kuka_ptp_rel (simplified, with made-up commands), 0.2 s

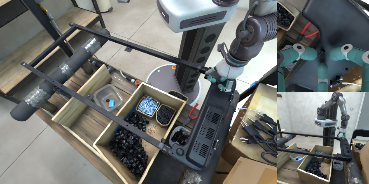R joints -96 54 99 28 -47, 20 391 203, 0 -1 -100, -79 61 0, 19, tips 0 -16 111, 14 8 111, -14 8 111. Torso joints 677. Camera 318 612 659, 0 -50 -87, -97 19 -11

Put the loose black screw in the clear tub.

PTP_REL {A1 0.03, A2 0.69, A3 -0.28, A4 -0.42, A5 -0.03}
GRIP(19.3)
